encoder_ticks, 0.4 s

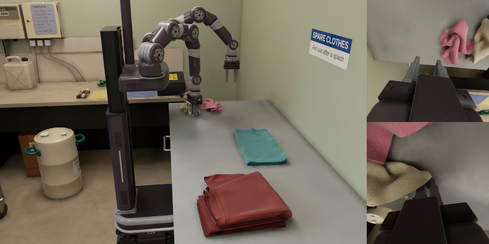R joints -44 53 33 89 33 5 -17, 302 55 815, -3 3 -100, 46 -89 -4, 15. L joints -1 58 -4 84 0 43 -95, 552 177 985, -1 0 -100, -99 11 1, 42. Torso joints 813. Base. Camera 79 -1796 1534, 8 92 -38, 100 -9 -2
1551,2652,2429,3066,2424,2099,1855,15,2033,2709,2000,2998,2051,2539,966,42,813,0,0,2048

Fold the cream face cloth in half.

1548,2658,2424,3067,2423,2097,1860,5,2033,2709,2000,2998,2051,2540,966,42,812,0,0,2048
